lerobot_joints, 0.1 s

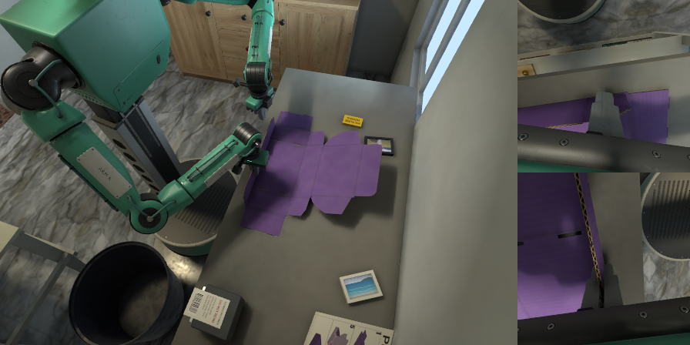R joints 39 13 -72 94 40 -93 -30, 466 22 857, 1 1 -100, -99 -17 -1, 3. L joints 43 55 -78 124 52 -82 59, 394 233 909, 1 0 -100, 18 98 0, 0. Torso joints 797. Base. Camera 817 -454 1812, -30 43 -85, 89 45 -9
{"right_j1.pos": 38.7, "right_j2.pos": 13.4, "right_j3.pos": -71.7, "right_j4.pos": 93.7, "right_j5.pos": 40.0, "right_j6.pos": -93.4, "right_j7.pos": -29.7, "right_grip.pos": 2, "left_j1.pos": 43.1, "left_j2.pos": 54.9, "left_j3.pos": -78.1, "left_j4.pos": 123.9, "left_j5.pos": 52.2, "left_j6.pos": -82.0, "left_j7.pos": 58.6, "left_grip.pos": 0, "t1.pos": 797.2, "forward.pos": 0.0, "left.pos": 0.0, "turn_left.pos": 0.0}

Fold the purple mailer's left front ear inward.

{"right_j1.pos": 38.8, "right_j2.pos": 13.2, "right_j3.pos": -71.7, "right_j4.pos": 93.4, "right_j5.pos": 40.2, "right_j6.pos": -93.8, "right_j7.pos": -29.7, "right_grip.pos": 0, "left_j1.pos": 42.0, "left_j2.pos": 54.1, "left_j3.pos": -78.5, "left_j4.pos": 118.2, "left_j5.pos": 51.7, "left_j6.pos": -78.7, "left_j7.pos": 55.0, "left_grip.pos": 0, "t1.pos": 797.3, "forward.pos": 0.1, "left.pos": 0.0, "turn_left.pos": 0.0}
